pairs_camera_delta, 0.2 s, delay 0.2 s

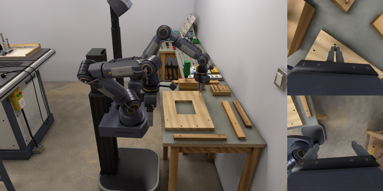R 33 83 945, 2 87 49, -10 49 -86, 110. L 394 -40 1546, 2 87 50, 48 43 -77, 6. Base. Camera 810, -2 -87 -49

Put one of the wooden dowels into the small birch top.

R: position x=+0 y=+0 z=+0 rotation rx=-0.1 ry=+0.0 rz=-0.1 | L: position x=+0 y=+7 z=+4 rotation rx=-0.2 ry=+0.1 rz=+0.0 grip=-6
